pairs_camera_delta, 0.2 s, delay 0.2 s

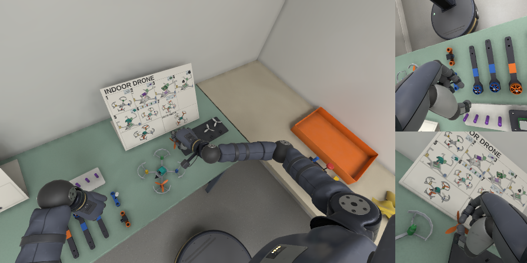R -103 46 880, -46 24 85, -50 -87 -3, 0, tips 17 36 106, 19 53 108, 6 45 63, -10 42 56, -22 42 51. L -373 246 642, -56 10 82, -68 -63 -39, 16, tips 15 -25 124, 15 -69 126, 7 -43 74, -10 -40 66, -21 -39 59. Base. Camera 845, 16 -54 -83

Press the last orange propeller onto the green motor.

R: position x=-46 y=+38 z=-14 rotation rx=-4.1 ry=+3.0 rz=-15.7 grip=+1 thumb thumb_x=+1 thumb_y=+5 thumb_z=-3 index index_x=+1 index_y=-5 index_z=-3 middle middle_x=+0 middle_y=+0 middle_z=+0 ring ring_x=+0 ring_y=+0 ring_z=+0 little little_x=+0 little_y=+0 little_z=+0 | L: position x=+0 y=+0 z=+0 grip=-1 thumb thumb_x=+0 thumb_y=+0 thumb_z=+0 index index_x=+0 index_y=+0 index_z=+0 middle middle_x=+0 middle_y=+0 middle_z=+0 ring ring_x=+0 ring_y=+0 ring_z=+0 little little_x=+0 little_y=+0 little_z=+0 | base forward=+0 left=+0 turn_left=+0.0
